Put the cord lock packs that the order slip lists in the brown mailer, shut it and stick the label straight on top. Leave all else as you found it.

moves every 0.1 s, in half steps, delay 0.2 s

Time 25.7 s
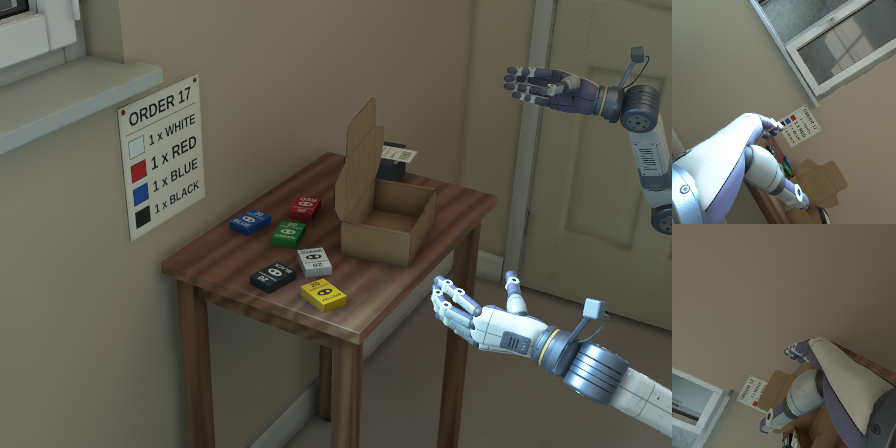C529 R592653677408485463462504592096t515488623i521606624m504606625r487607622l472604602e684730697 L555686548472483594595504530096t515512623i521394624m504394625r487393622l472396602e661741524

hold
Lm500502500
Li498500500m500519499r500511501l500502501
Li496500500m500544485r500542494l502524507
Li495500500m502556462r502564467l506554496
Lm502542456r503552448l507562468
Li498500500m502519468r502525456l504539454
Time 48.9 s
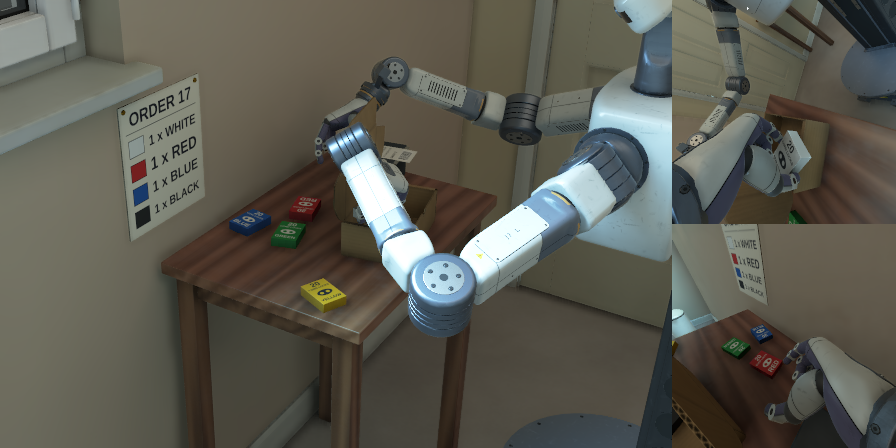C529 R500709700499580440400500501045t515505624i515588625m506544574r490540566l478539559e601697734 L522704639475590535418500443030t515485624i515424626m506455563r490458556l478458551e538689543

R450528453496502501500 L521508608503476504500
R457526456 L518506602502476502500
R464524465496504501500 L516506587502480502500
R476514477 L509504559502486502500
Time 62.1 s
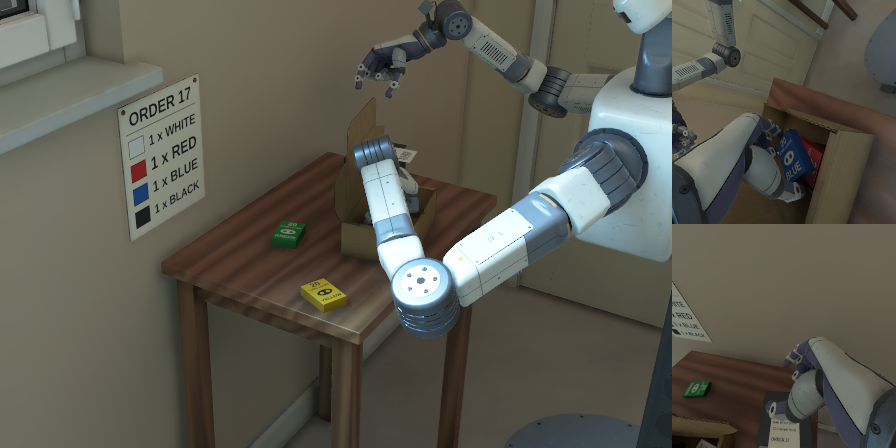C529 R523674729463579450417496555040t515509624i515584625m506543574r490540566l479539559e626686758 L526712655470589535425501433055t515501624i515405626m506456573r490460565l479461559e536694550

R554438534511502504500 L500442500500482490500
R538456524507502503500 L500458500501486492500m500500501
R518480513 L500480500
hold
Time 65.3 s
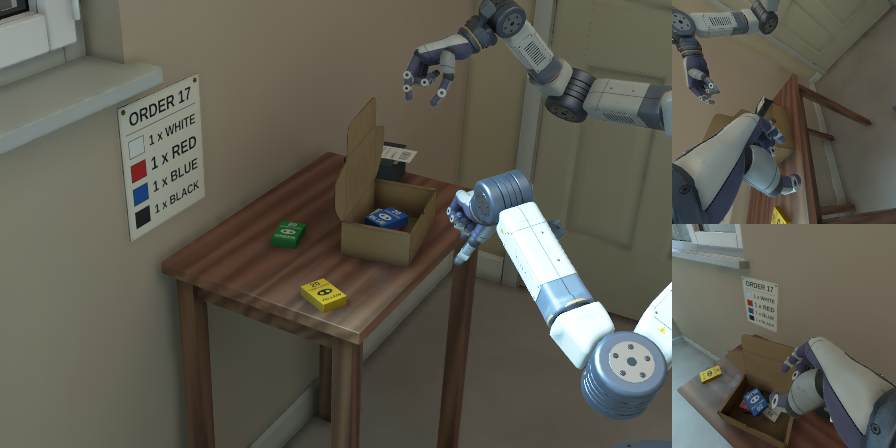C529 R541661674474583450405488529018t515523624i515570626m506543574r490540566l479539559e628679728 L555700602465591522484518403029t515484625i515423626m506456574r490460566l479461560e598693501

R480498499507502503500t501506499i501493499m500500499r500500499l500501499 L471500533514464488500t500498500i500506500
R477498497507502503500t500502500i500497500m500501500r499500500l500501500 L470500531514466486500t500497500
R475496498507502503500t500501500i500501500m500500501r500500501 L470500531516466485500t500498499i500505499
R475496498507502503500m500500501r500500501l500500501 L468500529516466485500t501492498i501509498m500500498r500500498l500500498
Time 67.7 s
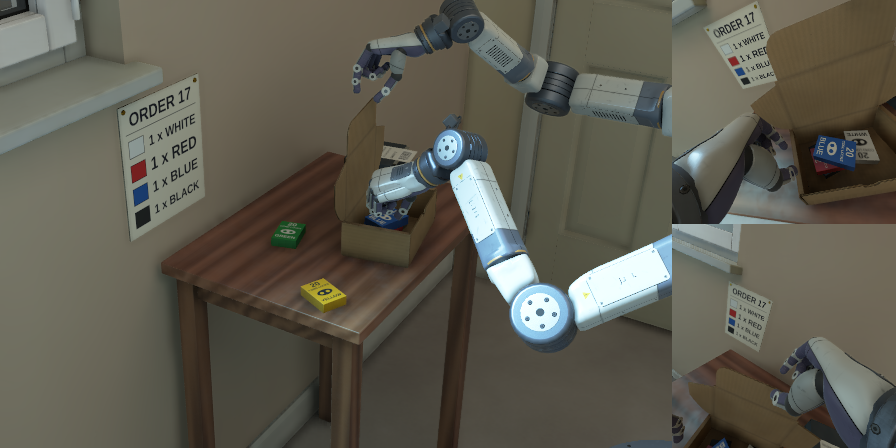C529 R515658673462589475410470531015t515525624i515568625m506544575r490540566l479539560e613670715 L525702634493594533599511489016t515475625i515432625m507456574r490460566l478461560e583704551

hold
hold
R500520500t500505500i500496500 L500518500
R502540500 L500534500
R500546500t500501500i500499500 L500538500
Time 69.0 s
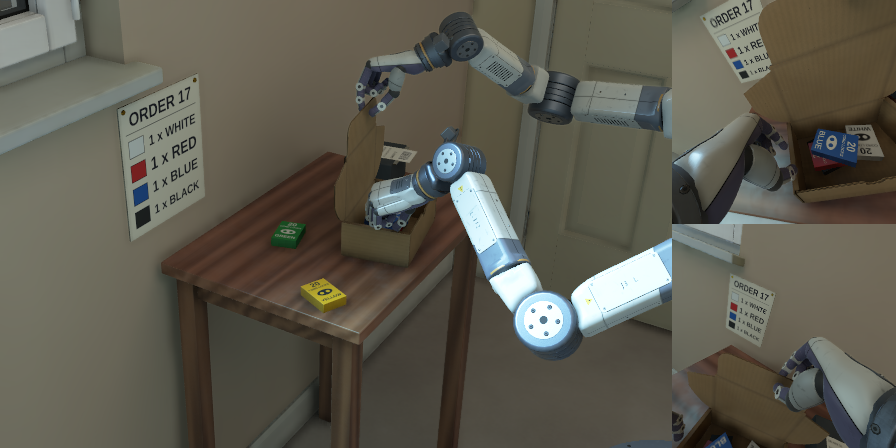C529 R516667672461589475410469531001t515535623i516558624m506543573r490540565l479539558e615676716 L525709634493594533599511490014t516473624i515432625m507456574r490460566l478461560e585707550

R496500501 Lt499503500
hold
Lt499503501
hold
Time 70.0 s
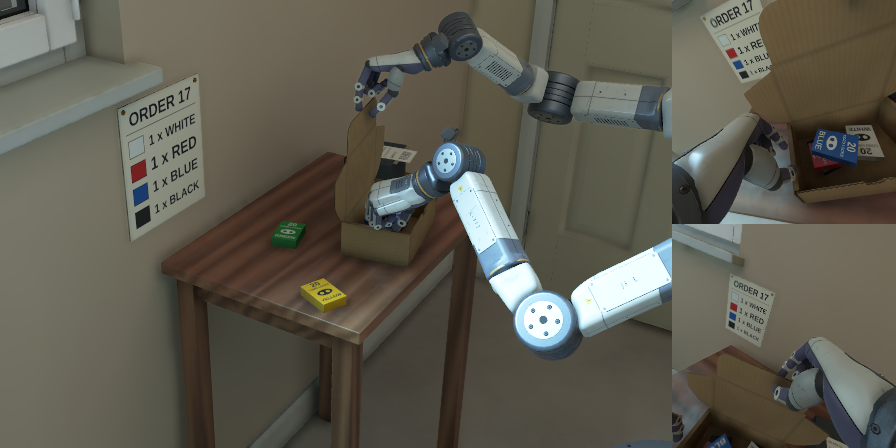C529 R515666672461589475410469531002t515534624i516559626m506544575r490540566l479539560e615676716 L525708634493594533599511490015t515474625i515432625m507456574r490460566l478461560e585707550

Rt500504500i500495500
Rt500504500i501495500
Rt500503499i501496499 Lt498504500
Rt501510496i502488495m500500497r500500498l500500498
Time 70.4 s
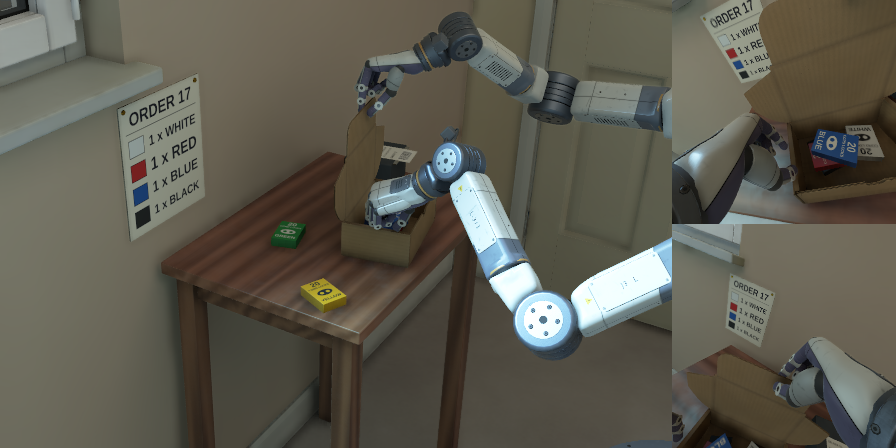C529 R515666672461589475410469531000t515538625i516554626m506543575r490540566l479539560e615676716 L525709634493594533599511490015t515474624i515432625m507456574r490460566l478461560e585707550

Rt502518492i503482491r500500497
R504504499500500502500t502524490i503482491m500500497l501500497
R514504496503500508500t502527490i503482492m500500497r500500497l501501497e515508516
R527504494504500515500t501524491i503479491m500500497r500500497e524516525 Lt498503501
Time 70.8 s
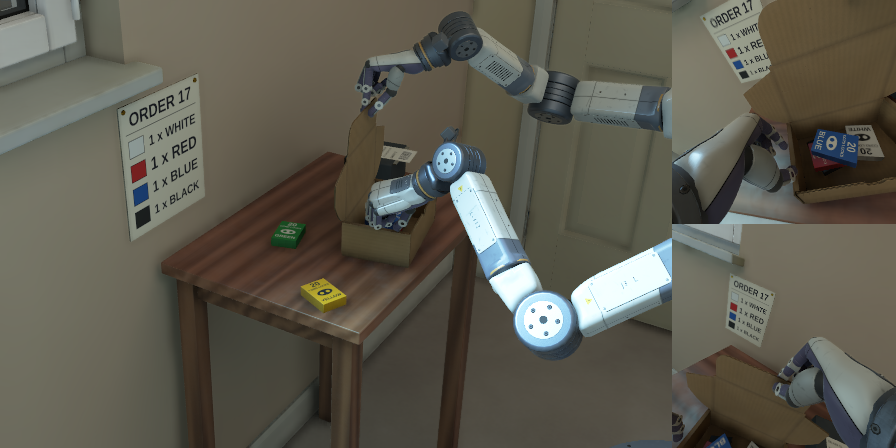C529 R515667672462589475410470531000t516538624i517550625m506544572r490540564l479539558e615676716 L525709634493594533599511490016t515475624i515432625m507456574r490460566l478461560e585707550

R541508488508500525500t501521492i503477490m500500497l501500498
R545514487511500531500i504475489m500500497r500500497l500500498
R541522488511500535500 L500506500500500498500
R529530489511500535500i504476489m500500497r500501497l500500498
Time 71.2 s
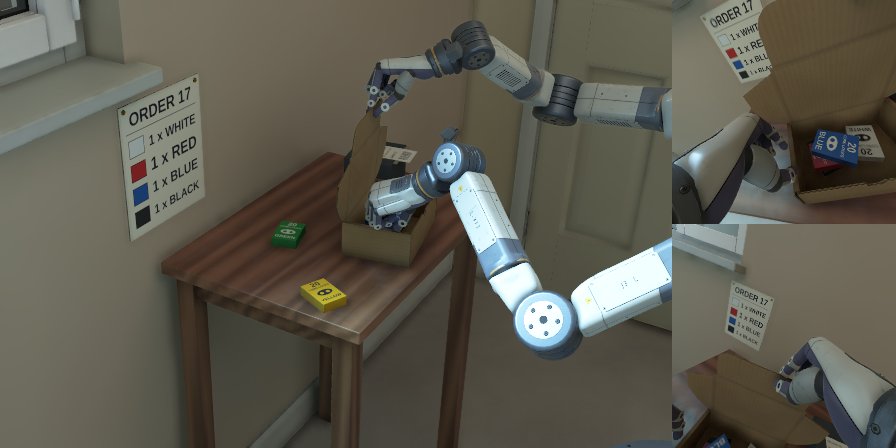C529 R521667671450584479415456529000t516541624i517553626m506544569r490540561l479540555e622682722 L525708634493594533599511490016t515475625i515432625m507456574r490460566l478461560e585707550

R521538493511500535500
R514548496513500534500m500500497l500501498 L498506502500500500500
R504556499513500532500r499501498e541562504
R500554498511500535500e540564496 Lt501500500
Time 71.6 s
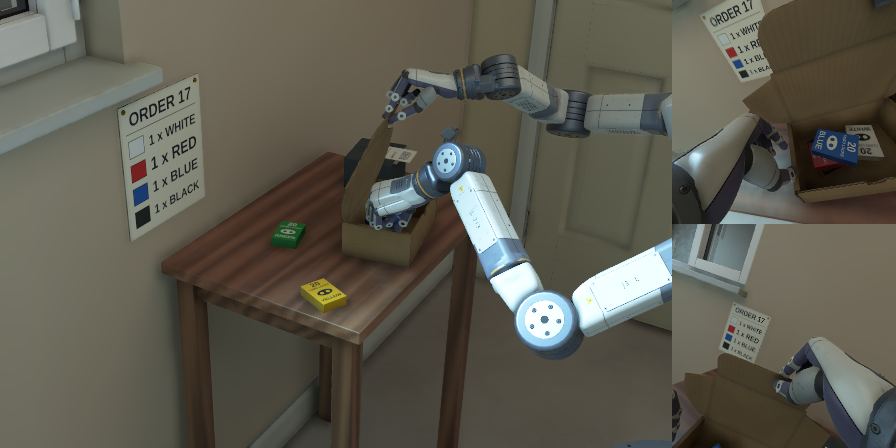C529 R528670668429569486430433525000t516541624i516552626m506544565r491541558l479540553e630693725 L525709634494594533599510490017t514476625i515432625m507456574r490460566l478461560e585707550

R500550498512500537500t503521491m500501499r499501499l500501499e539568488 Lt501498500
R500548498512500537500e539572480
R494548501514500536500e536574470 Lt501498499
R490542502511500531500m500501499r500502499e529566465
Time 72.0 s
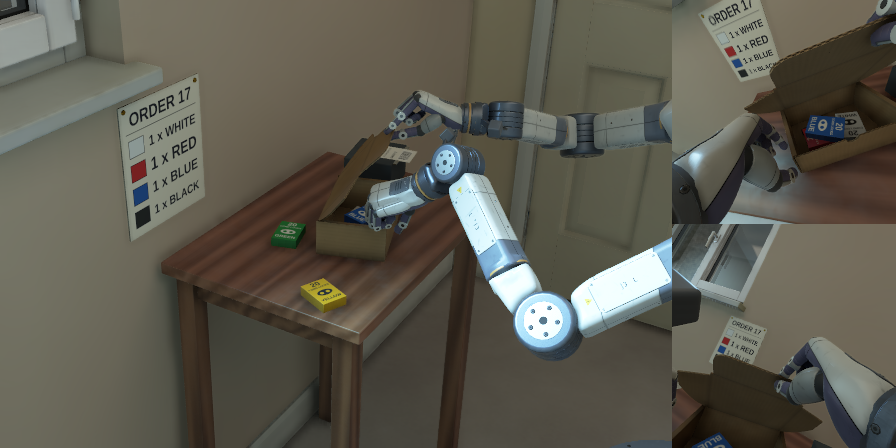C529 R528679668414550491449416518000t515541624i516552626m506544563r490542556l478541551e638706723 L525709634494594533599510490018t514477625i515432625m507456574r490460566l478461560e585708550

R490534504508502523500e521550468
R492522501506502513500e513532478
R496512501503500506500e504516489
Re501506496
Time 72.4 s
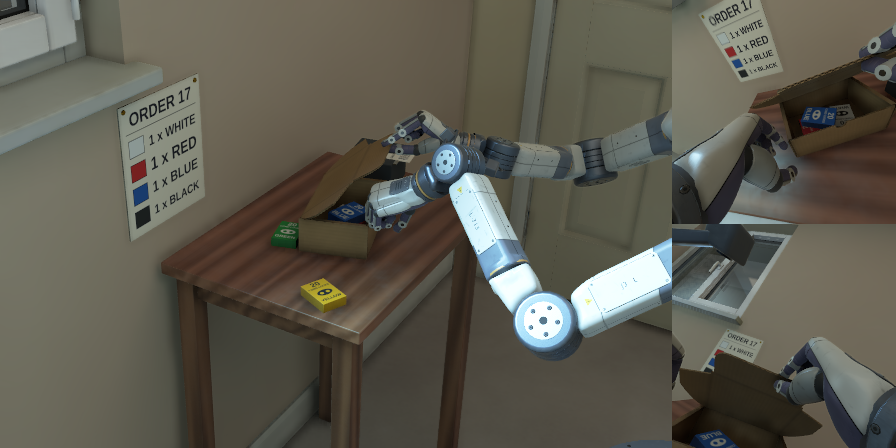C529 R526685669406533494466407512000t515541624i516552626m506545562r490543556l478541551e643716718 L525709634494594534599510490016t515475624i515432625m507456574r490460566l478461560e585707550

hold
hold
R496502501 L500500500i500501500
R490492504500496498500 L498496500t500499500i500503500
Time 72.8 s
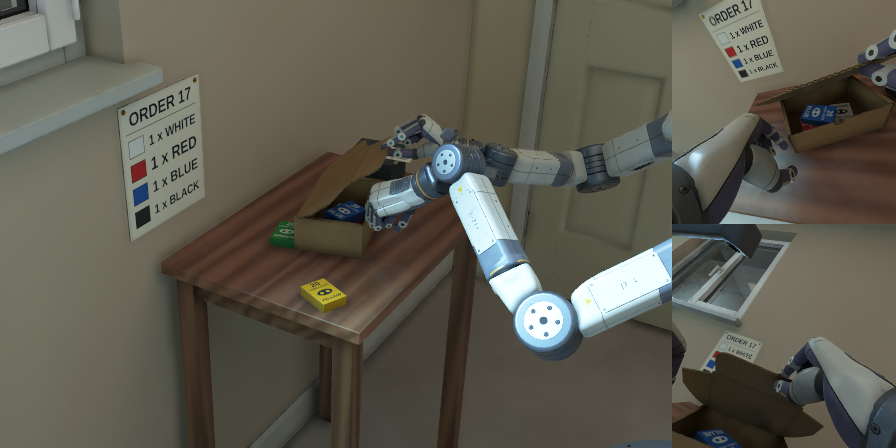C529 R526686669405532494467406511000t515541624i516552626m506545562r490543555l478541551e643717717 L525709634494594533599510490016t515475624i515432625m507456574r490460566l478461560e585707550

R483480507499492496500 L496490503500502500500t501494499i501507498m500500498r500500499l501500499
R471466511499488492500 L492488513500508500500t500499500i500502500m499500500r499500500l501500500
R459456512496484490500 L486488525500514498500t501494499i501506499m500500499r500500499l500500499
R452454516494484489500 L478492538500522498500t500501500i500499500m500500501r500500501l500500501
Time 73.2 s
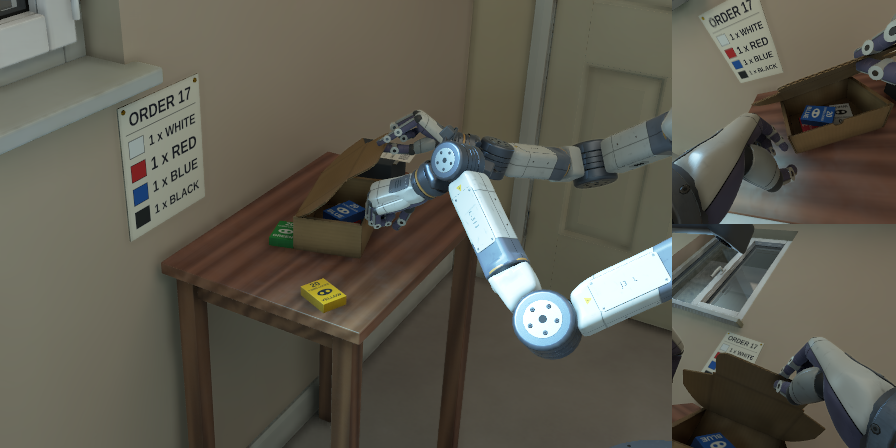C529 R523682670407535489464407510000t515540624i516552626m506545562r490543555l478541551e641713720 L524708635494594534599510488010t515472624i516436624m506456573r490460566l479461559e584706551

R452458516492486489500 L473498547499526496500t500494499i500505499m500500499r500500499l500500499
R459466512493490491500 L471500549499528496500t500501500i500499500m500500501r500500501l500500501
R471476509495494493500 L473500549502528498500t500496499i500505499m500500499r500500499l500500499
R486488504497496496500 L478500538502522498500t499503501i499496501m500500501r500500501l500500501
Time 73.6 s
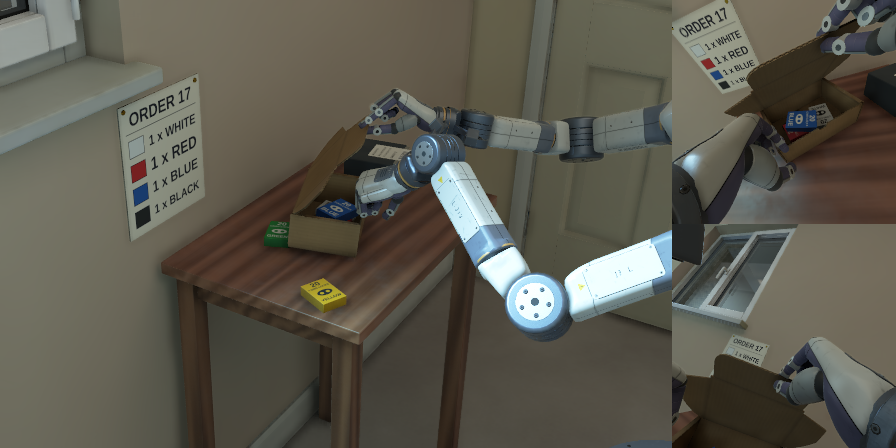C529 R513674672412541478456411511000t515540624i516552626m506545562r490543555l478541551e633700723 L519707644503594533595507470006t516469623i516439624m506456573r490460565l479461559e581701558

L484500527502516500500
L492500513500508500500
R500500500 L499500504t500501501
hold
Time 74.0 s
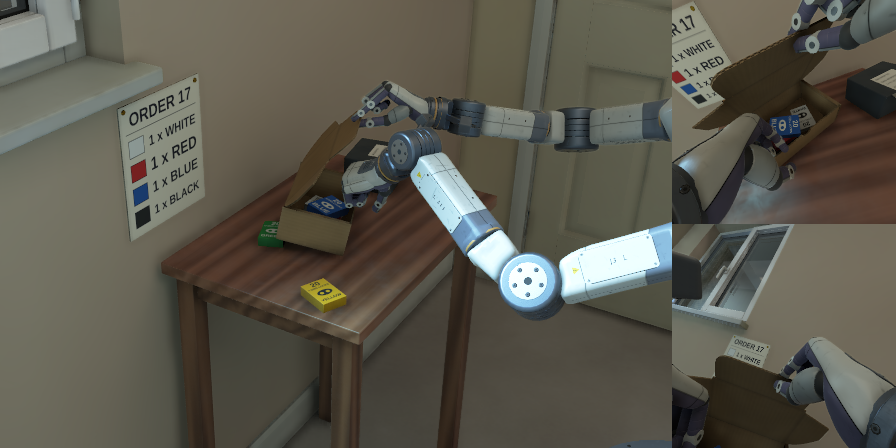C529 R512673673413543476454412511000t515540624i516552626m506545562r490543555l478541551e632697724 L516707650508594533591506459010t515471624i515436625m506456574r490460566l478461560e580697563

L500500500
hold
R506500499e503498504 L506500497
R517500495500502500500e509500507 L515500494500502500500e500504484
R533500489500504500500e515506508 L527502490500504500500
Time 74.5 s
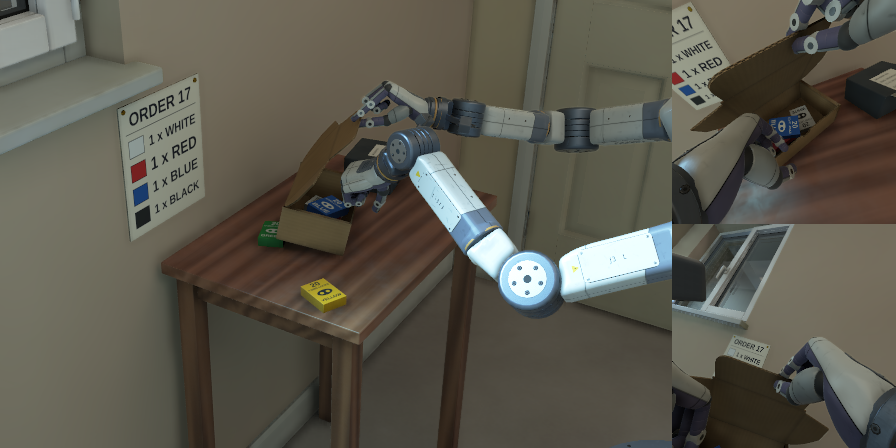C529 R512673673413543476454412511000t515540624i516552626m506545562r490543555l478541551e632697724 L516707650508594533591506459011t515471625i515435625m506456574r490460566l478461560e580697563

R546500483500506502500e520512509 L540500484500508500500
R548496482499508496500 L546500483
R540492486497508482500 L540498484500504500500
R530488487498506472500 L535498489
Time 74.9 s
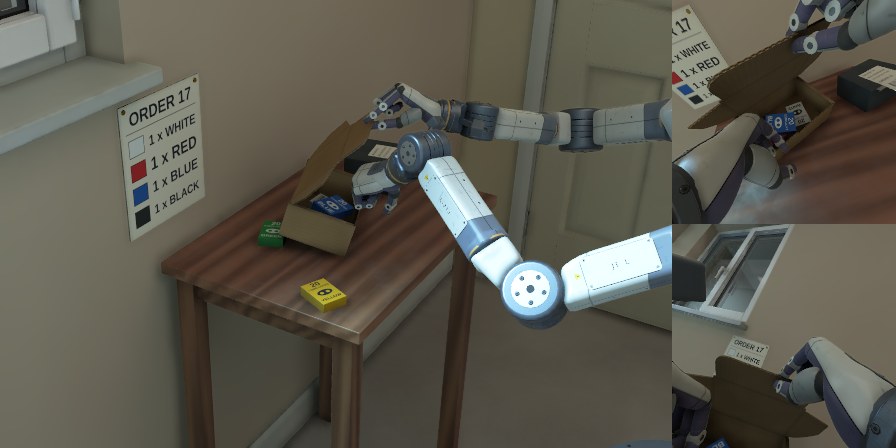C529 R520673670412543480454412513000t515540624i516552626m506545562r490543555l478541551e636698727 L524707647509594532589507455011t515471625i515435625m506456574r490460566l478461560e581700557

R526490488497506468500 L533498489
R527494490497506468500 L533498489
R525494492495506468500 L533498491500502500500
R523494494495506470500 L531500491
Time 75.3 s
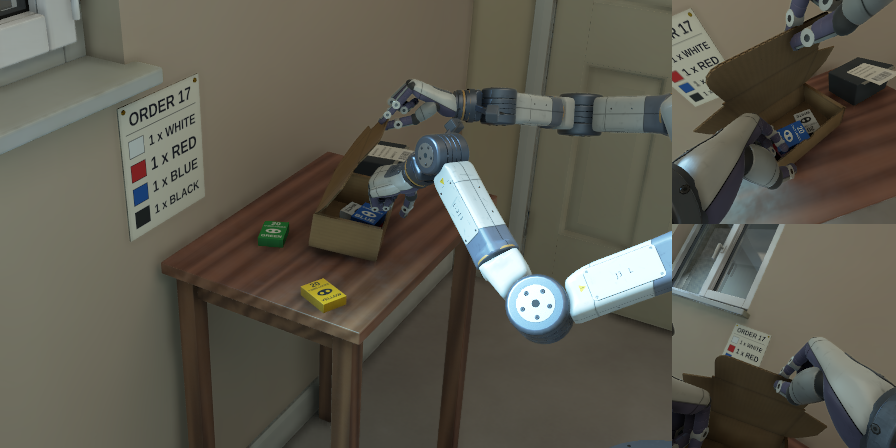C529 R526672668422560482437424518000t515540624i516552626m506545562r490543555l478541551e634688730 L531706645509594532589507455011t515471625i515435625m506456574r490460566l478461560e582703553

R521494495496504474500 L529502493
R521496495497504480500e495472505 L525502494
R520498497 L519500495500502498500
R516500498499502496500 L514500496
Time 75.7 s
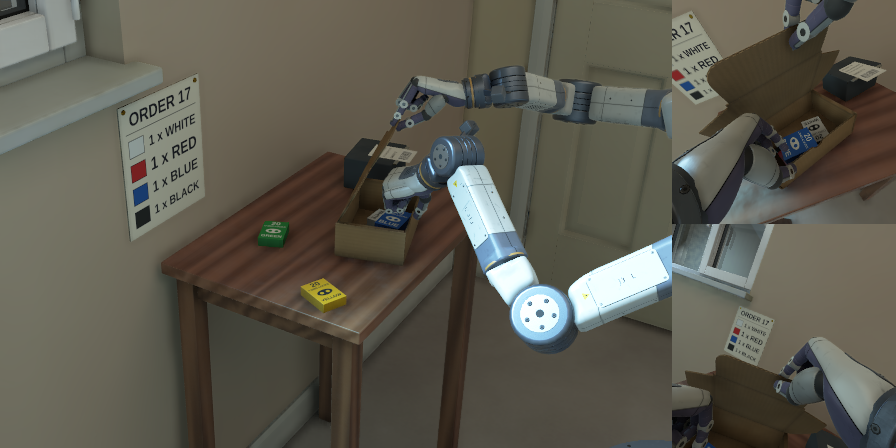C529 R531671667434573483425437523000t515540624i516552626m506545562r490543555l478541551e631682730 L537706643509594532589507454011t515471625i515435625m506456574r490460566l478461560e584706551

L508500499500502500500
hold
hold
hold
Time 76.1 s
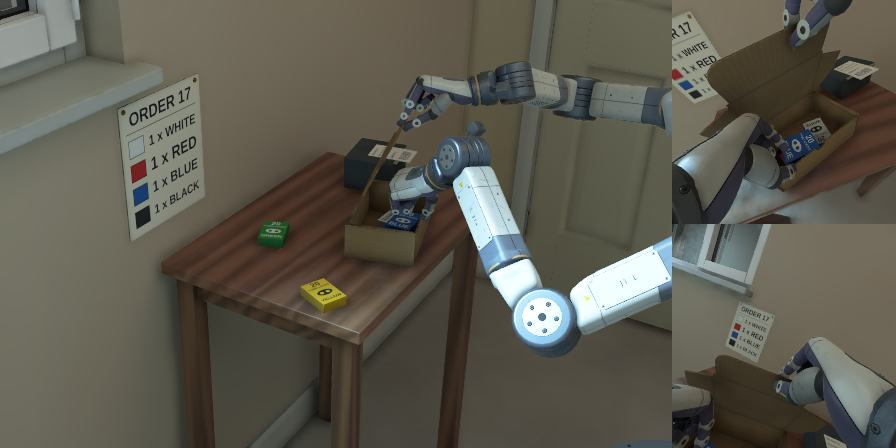C529 R533671666435574483425439524000t515540624i516552626m506545562r490543555l478541551e632681731 L539707642510594532588507453011t515471625i515435625m506456574r490460566l478461560e584706550

hold
R498498500 L498500502498506502500t500506500i500494500
R496498501499500496500 L497500505495512505500t500518500i500482500
R492496501499500492500 L495502507491520507500t500518500i500482500
R488494504498500490500 L493502509487526510500
R486494504498500490500 L491502509488530512500
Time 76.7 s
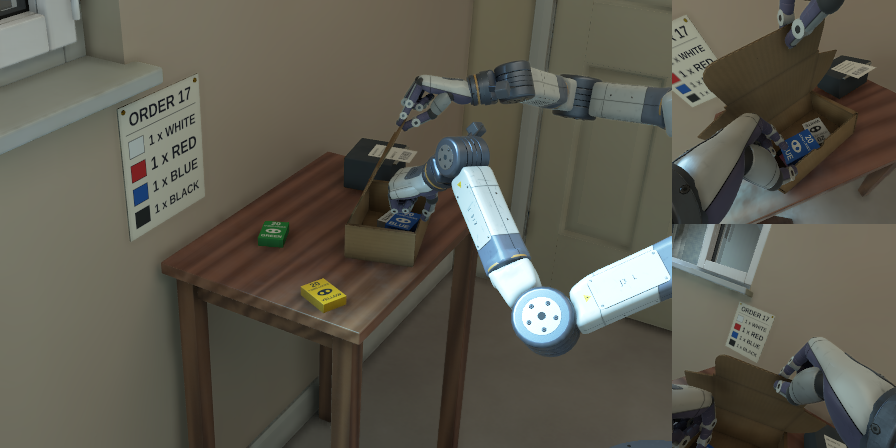C529 R533671666436575483423440524000t515540624i516552626m506545562r490543555l478541551e631680730 L538707643510595529585507448026t515481625i515424625m506456574r490460566l478461560e583704550

R486494504496500488500 L493500509486532512500
R488494502496500488500 L493502509486532512500
R488494502498500488500 L493500509486532512500
R490494502499500492500 L494502511486532512500
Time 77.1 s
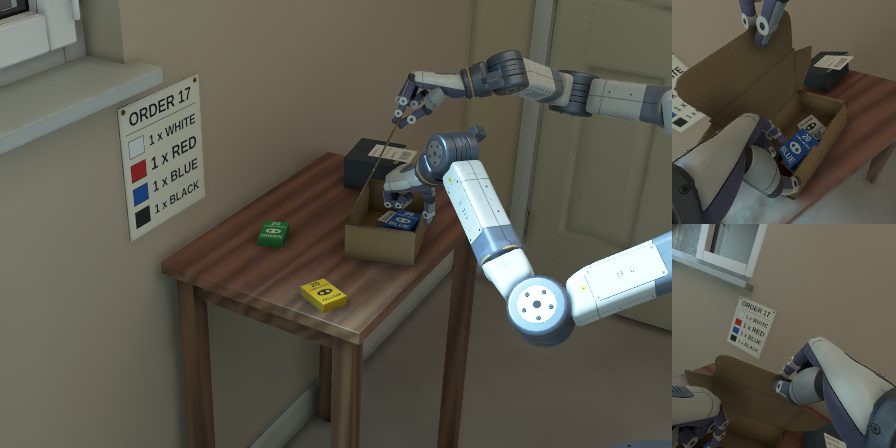C529 R530670667442579481419447525000t515540624i516552626m506545562r490543555l478541551e628677729 L537707644507598518571508430039t515490625i515417625m506456574r490460566l478461560e581700552

R494496501499500494500 L494502511486532514500
Rt504521491 L494502511488532514500
L495502509486532512500
L493502509486530512500
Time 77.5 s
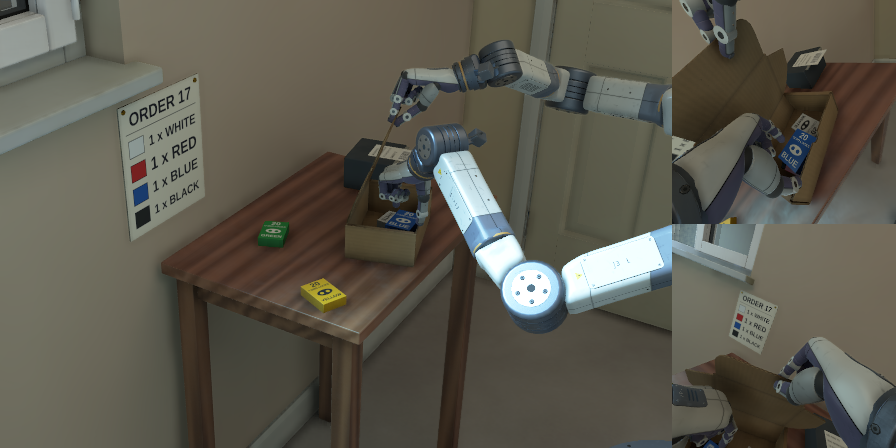C529 R529669667447582481416452526000t515540624i516552626m506545562r490543555l478541551e626675728 L535708646500600507552506415039t515490625i515417625m506456574r490460566l478461560e579696555

L494502511486530512500
L495502509486532514500
L495502509486532512500
L495502509486532512500
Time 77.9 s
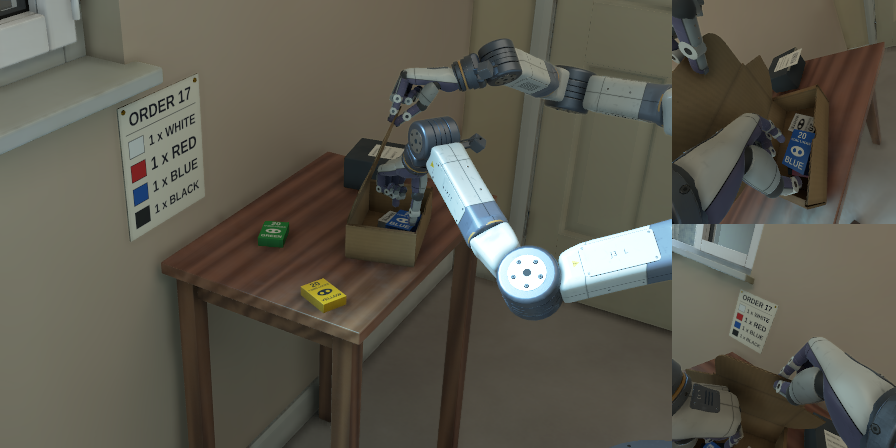C529 R529669667447582481416452526000t516540624i517552626m506545562r490543555l478541551e626675728 L533708648492600497532500405039t515490625i515417625m506456574r490460566l478461560e577691559

L495504509488530512500
L495502507491522509500
L497502505493516507500
hold
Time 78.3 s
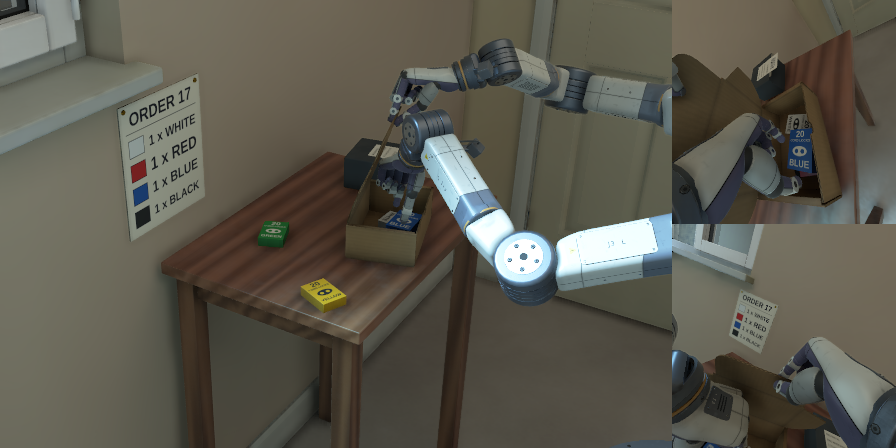C529 R529669667447582481416452526000t516540624i517552626m506545562r490543555l478541551e626675728 L532709649481598491510493401039t515490625i515417625m506456574r490460566l478461560e576688563

hold
hold
L496506501500500500500
L492516501
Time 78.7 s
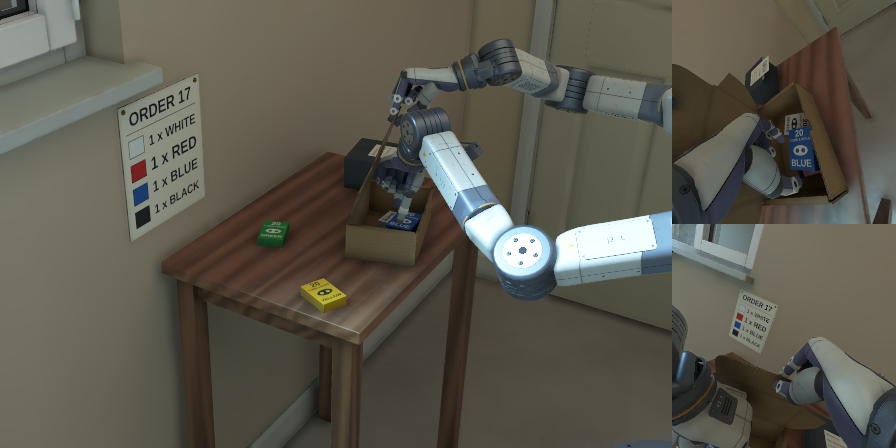C529 R529669667447582481416452526000t516540624i517552626m506545562r490543555l478541551e626675728 L532709650479597490506491401039t515490625i515417625m506456574r490460566l478461560e576687563

L488526502
L484532500
L484534500
L488534498
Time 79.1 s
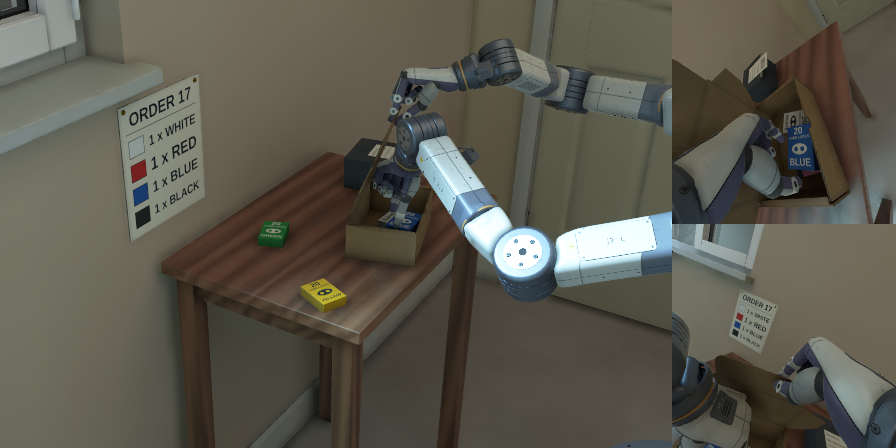C529 R529669667447582481416452526000t516540624i517552626m506545562r490543555l478541551e626675728 L529713650479597490505491401039t515490625i515417625m506456574r490460566l478461560e577689564

L490532498
L490530498
L490526500
L492524501
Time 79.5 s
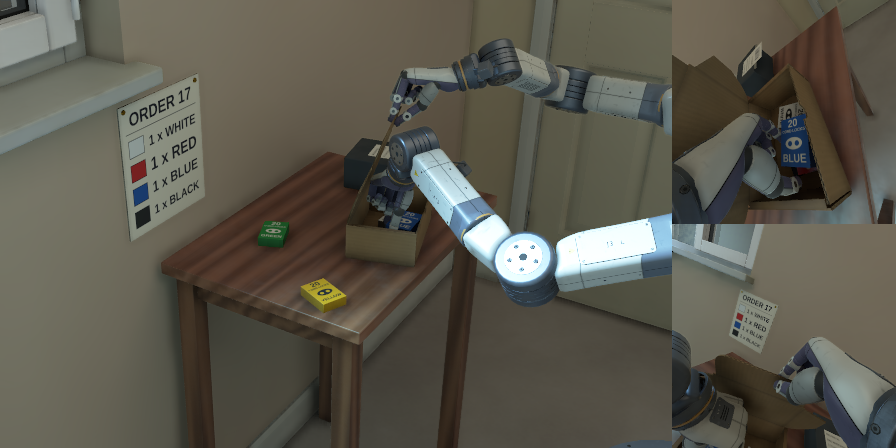C529 R529669667447582481416452526000t516540624i516552626m506545562r490543555l478541551e626675728 L527720650479597490506491401039t515490625i515417625m506456574r490460566l478461560e578691564

L492522501
L494520501
L494514499
L496510499
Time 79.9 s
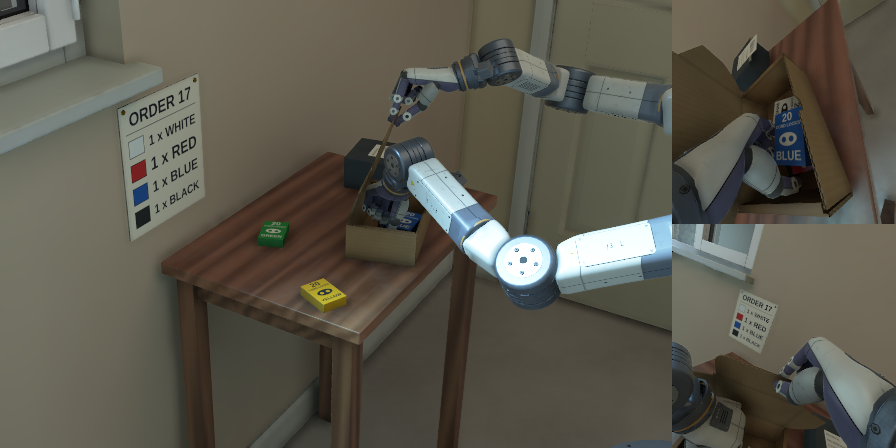C529 R529669667447582481416452526000t516540624i517552626m506545562r490543555l478541551e626675728 L525725650479597490505491401039t515490625i515417625m506456574r490460566l478461560e579693565

hold
hold
Lt500493500i500506500
L500502500t500487500i500512500
Li500512500
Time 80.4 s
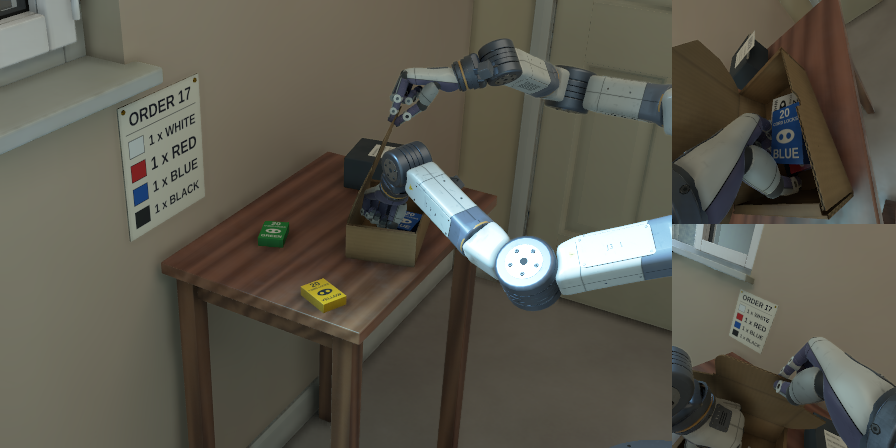C529 R529669667447582481416452526000t516540624i517552626m506545562r490543555l478541551e626675728 L524726650479597490505491401039t515490625i515417625m506456574r490460566l478461560e579693565

Lt500499500i500501500
Lt501496499i501505499m500500498r500500498l501500498
Lt501491498i501509498m500500497r500500497l501500497
Lt501490498i501510499m500500497
L498500500499502504500t501488498i502512499m500500497r500500497l501500497
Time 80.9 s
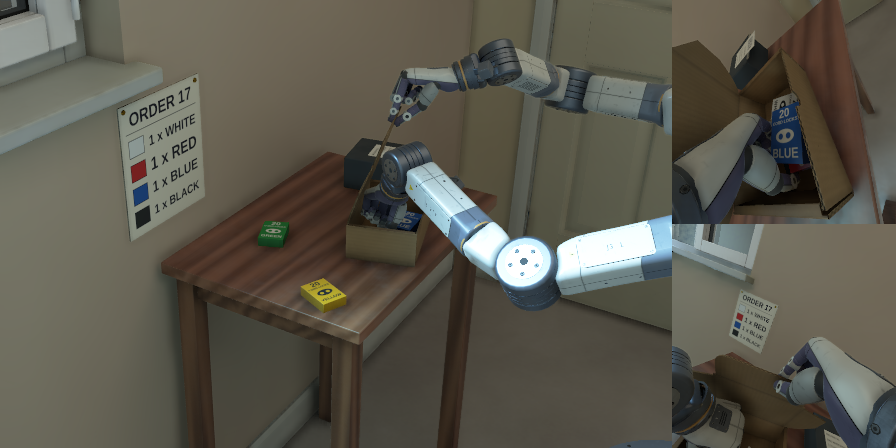C529 R529669667447582481416452526000t516540624i517552626m506545562r490543555l478541551e626676728 L524726650479597490505491401030t515484624i515422625m506456573r490460565l479461558e579693565

L494502503499504508500m500500497r500500497
L492502503500504510500m500500497l501500498
L492502503500504510500m500500497r500500497l500500498
L492504503500502510500
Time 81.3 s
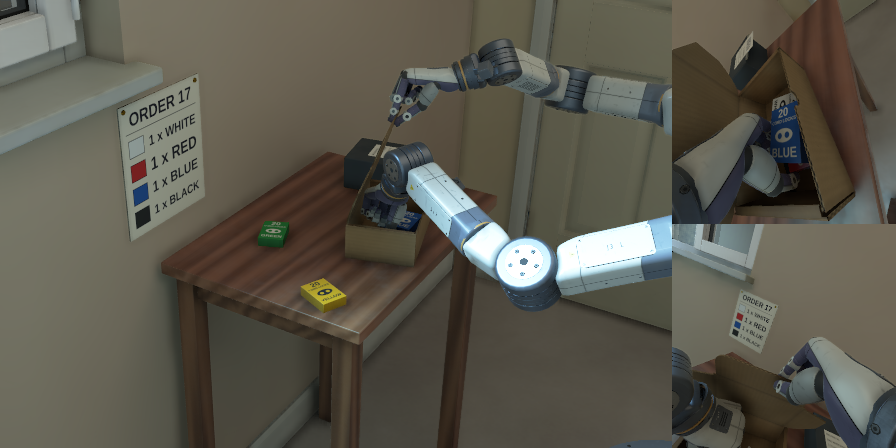C529 R529669667447582481416452526000t516540624i516552626m506545562r490543555l478541551e627676728 L524726650474596490504491400029t515484624i516423625m506456569r490460561l479461555e579693565

L490504504500502510500i500511498m500500497r500499497l500500498
R500498500 L490504504500504510500
L490506504500504510500m500500497r500499498l500499498
L492506503500504510500
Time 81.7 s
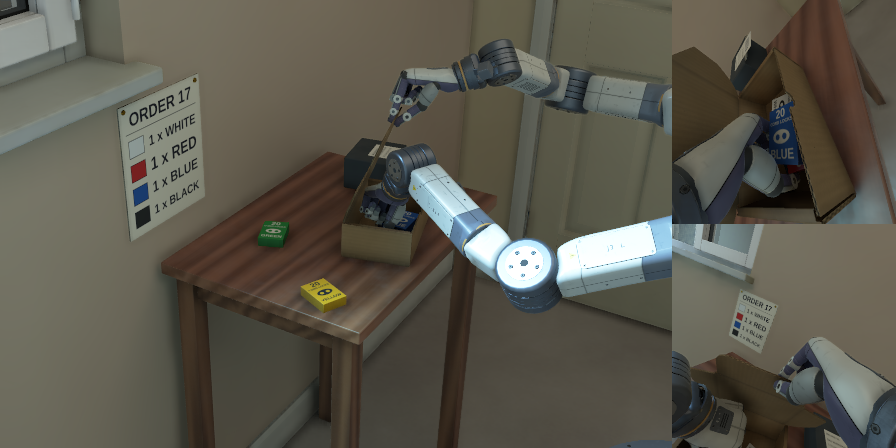C529 R529669667447582481416452526000t516540624i517552626m506545562r490543555l478541551e627676728 L522726651467594491502491400029t515484624i515424625m506456565r490459558l479461553e579694565

L492506503499502508500
R500498500 Li501510499m500499499r499499499l500499499
L496506501500500502500
hold
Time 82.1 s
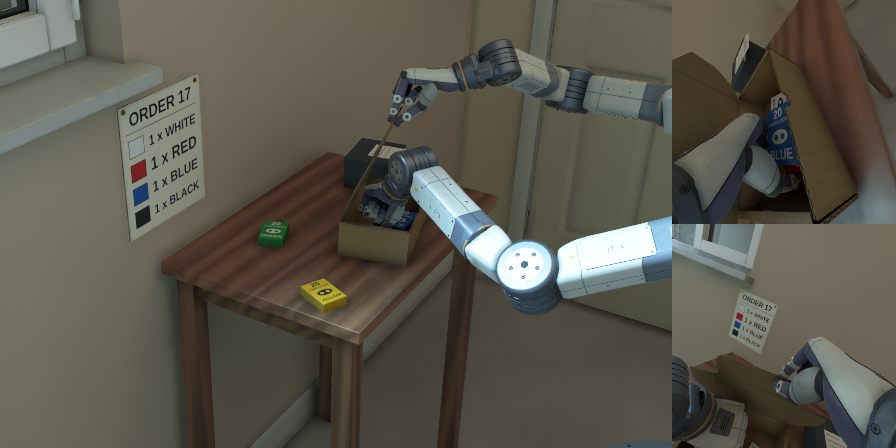C529 R529669667447582481416452526000t516540624i517552626m506545562r490543555l478541551e627676728 L520726652462592492501492400030t515485624i515424625m506456564r490459557l478460552e579694564

Lt500487499r500499499l500499499
hold
L496506499498500502500
L492506501499500506500e497494496
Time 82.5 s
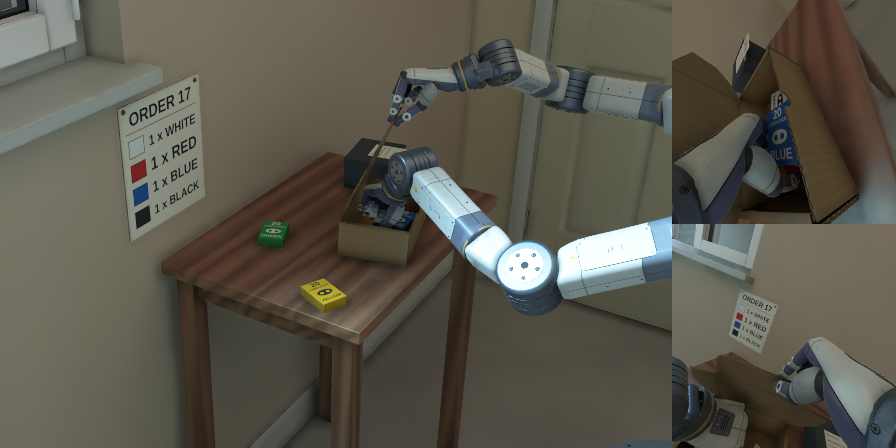C529 R529669667447582481416452526000t516540624i517552626m506545562r490543555l478541551e626676728 L520726652462592493500493400030t515484624i515424625m506455563r490458556l478458551e579694564

L490506502497500509500e497494496
L488506502498500510500
L488506502500500510500
L488506502500500510500
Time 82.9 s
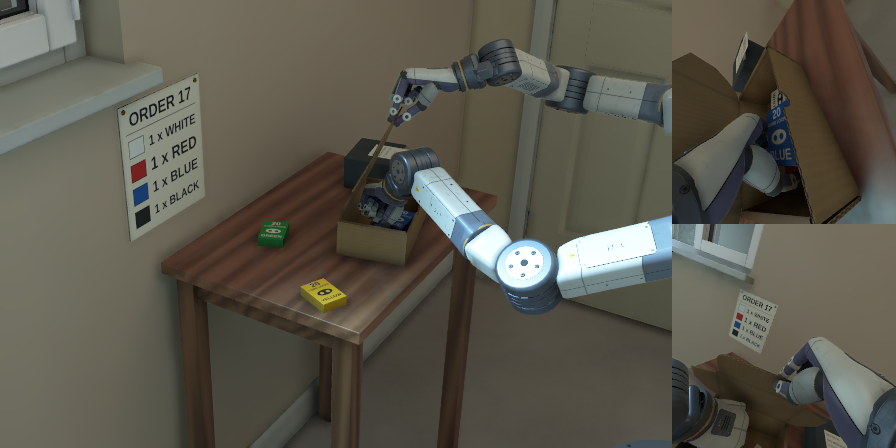C529 R529669667447582481416452526000t516540624i517552626m506545562r490543555l478541551e626676728 L519726652457590493500492400030t514484625i515424625m506455563r490458556l478458551e579694564

L488506502500500510500
L488506502498500510500
L488506502498500510500
L490506504500500510500
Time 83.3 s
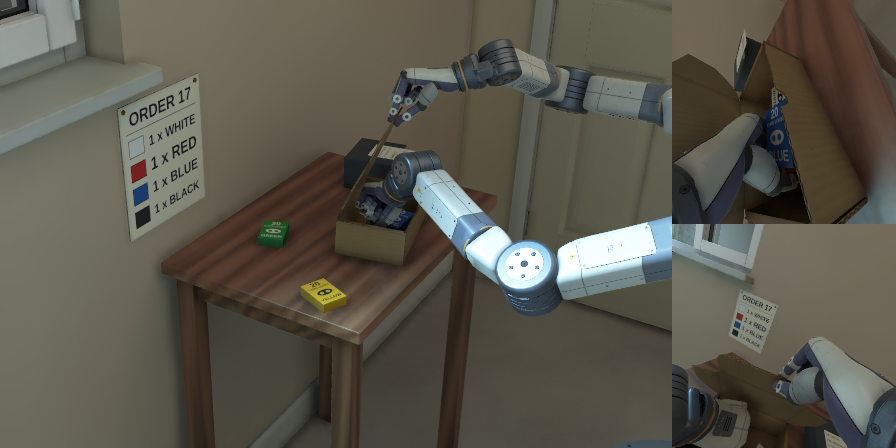C529 R529669667447582481416452526000t516540624i517552626m506545562r490543555l478541551e626676728 L517726653450586493500492400030t514484625i515424625m506455563r490458556l478458551e579694563

L492506501499500508500
hold
L496506499
hold
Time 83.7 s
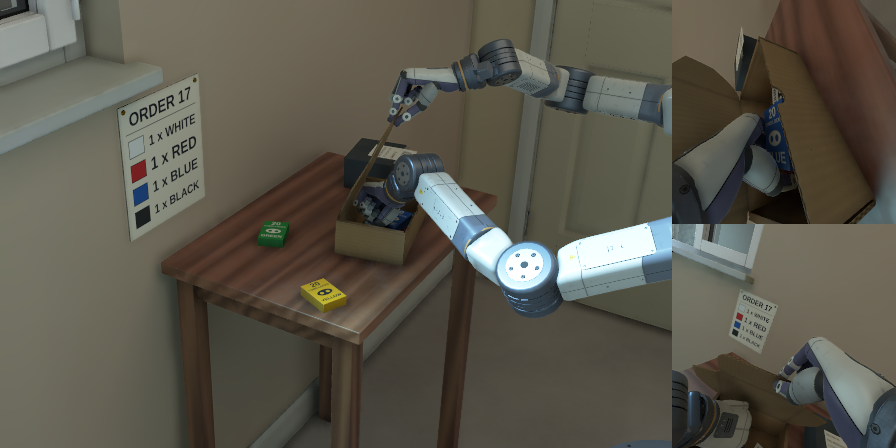C529 R529669667447582481416452526000t516540624i517552626m506545562r490543555l478541551e626676728 L515726654446584493500492400030t514484625i515424625m506455563r490458556l478458551e579695563

hold
R500500500 Lt501491499i501508499
R498502500 Lt500497500i500503500
L498504498t500501500i500499500
L498502498t500503500i500497500
L500496500500502500500t500505500i500495500
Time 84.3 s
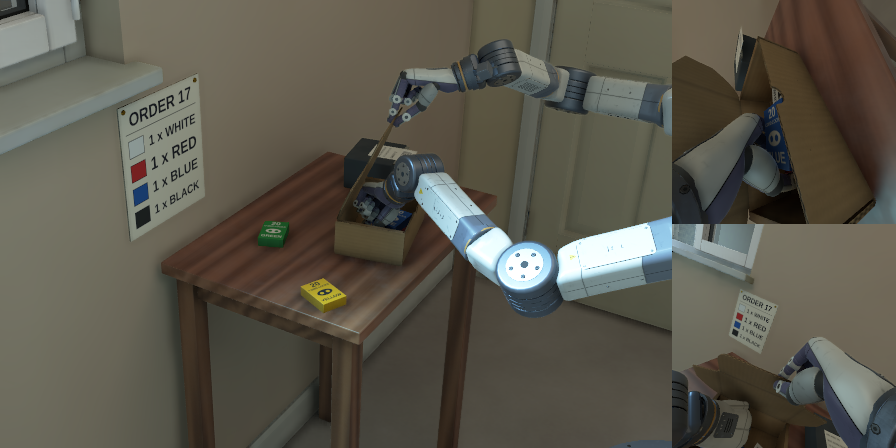C529 R529670667446582481416452526000t516540624i517552626m506545562r490543555l478541551e626676728 L515726654446584493500492400031t514485625i515423625m506455563r490458556l478458551e579695563

L500490500502506500500t500516499i500482500m500501505r500500503l500502504
L502484500502508500500t501525498i501475499m500502507r500501504l500501503
L504482501502508500500i501481499m500502508r500502507l501502506
L505484503502510500500i501489498m500500506r500501504l501501503
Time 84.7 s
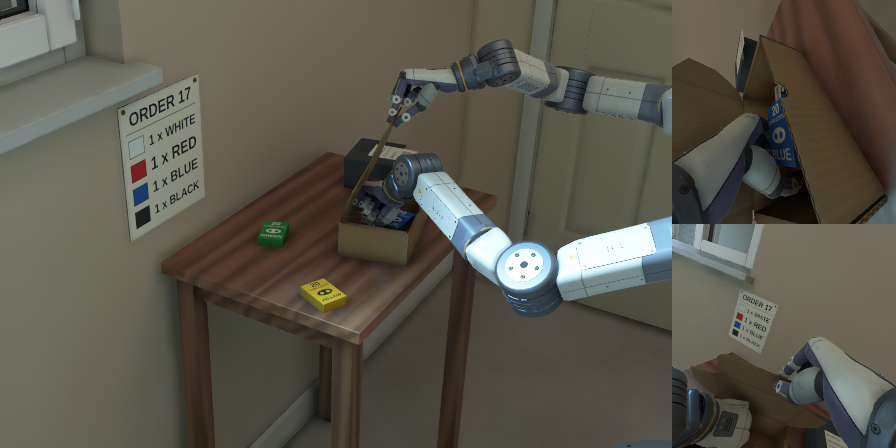C529 R529669667447582481416452526000t516540624i517552626m506545562r490543555l478541551e626676728 L515724654446584495497493400054t514500624i515406625m506457567r490458558l478460553e579694563

L505488503502514498500t500506499i500496499m500499504r500500504l501500503
L505492505501518496500t500504499r500500502l500500504
L507494507501520496500r500500502
L507496509501520496500m500500501r500500502
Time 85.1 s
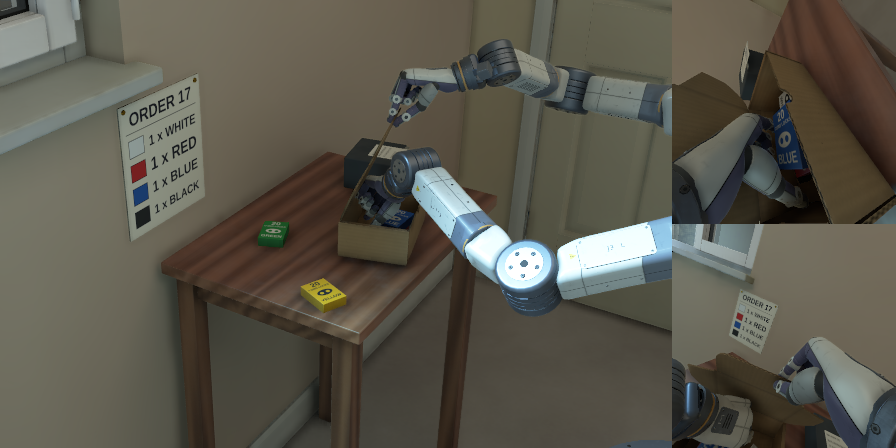C529 R529669667447582480416452526000t516540624i517552626m506545562r490543555l478541551e626676728 L516722655447585502487494401072t516512623i515394624m506456573r490459564l479460557e578693562

L507496509501518496500r500500502
L508498511501514496500
L508500513499510496500r500501501
L510500513499508496500t499499500
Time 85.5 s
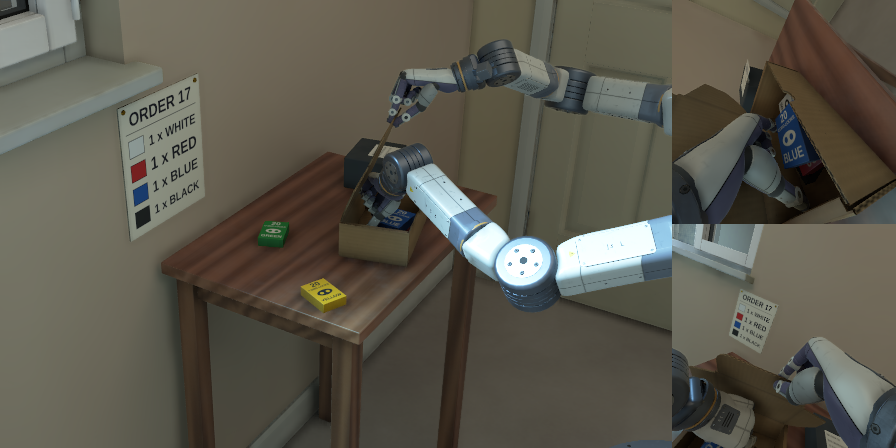C529 R529670667447582481416452526000t516540624i517552626m506545562r490543555l478541551e626676728 L518721657450586509475496403074t516514622i515394624m506456574r490459566l478461560e578692564

L510500513499508496500t500498501
L508500513499510496500
L508500513499510496500
L505500509500506498500
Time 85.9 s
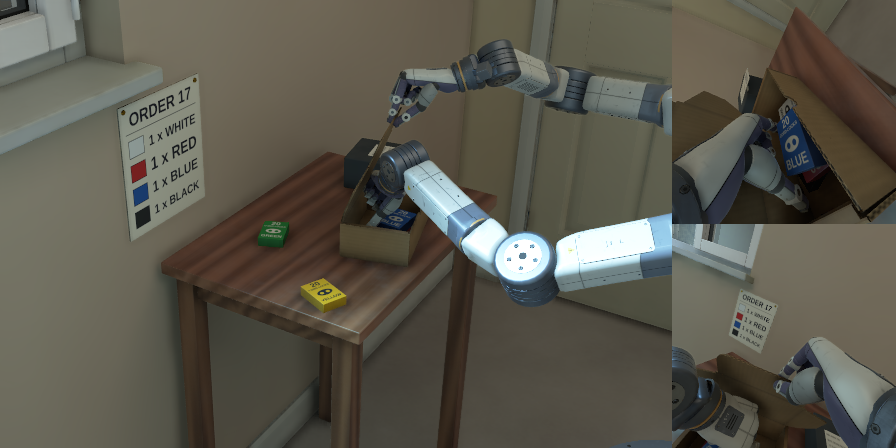C529 R529670667447582481416452526000t516540624i517552626m506545562r490543555l478541551e626676728 L520721660453588512468496405073t515513623i515394624m506456574r490460566l478461560e578691567

L505500505500504498500
L502500502
hold
hold
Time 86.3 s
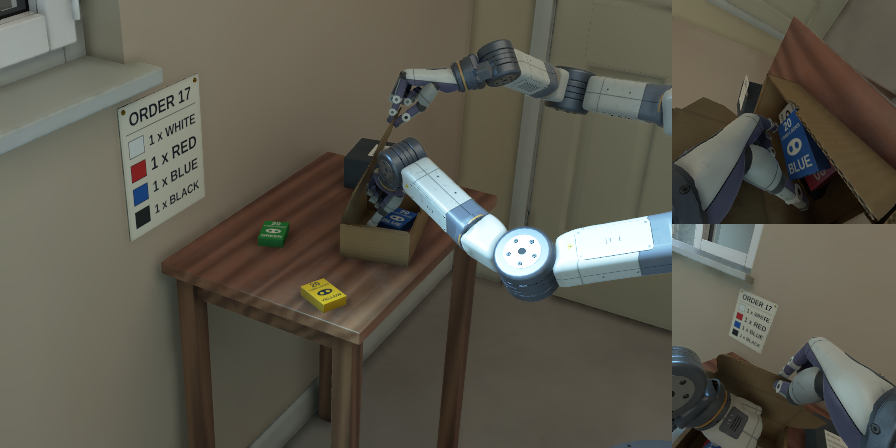C529 R529670667447582481416452526000t516540624i517552626m506545562r490543555l478541551e626676728 L521721661455588513465496406072t515512623i515394624m506456574r490460566l478461560e578691569

hold
hold
R502498500
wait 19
L504500499
L510502498
